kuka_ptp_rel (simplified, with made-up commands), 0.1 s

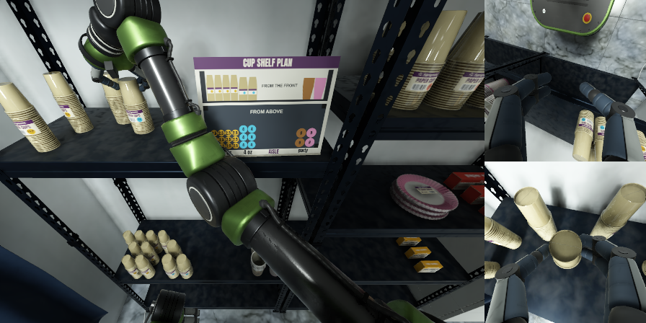R joints -43 88 60 22 -93 109, 637 309 1455, 66 25 -71, 35 -94 0, 42, tips 0 -29 144, 12 29 146, -12 31 147. L joints -4 -29 123 -21 -93 -80, 292 201 722, 10 -32 -94, -8 94 -33, 43, tips 0 31 145, 12 -29 146, -12 -30 147. Torso joints 579. Base. Head 0 38. Camera 119 2 1597, 79 0 -62, 0 -100 0

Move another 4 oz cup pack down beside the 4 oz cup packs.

R: PTP_REL {A1 -0.09, A2 0.70, A3 -0.62, A4 -0.07, A5 -0.05, A6 0.08}
R: GRIP(27.1)
L: GRIP(43.5)
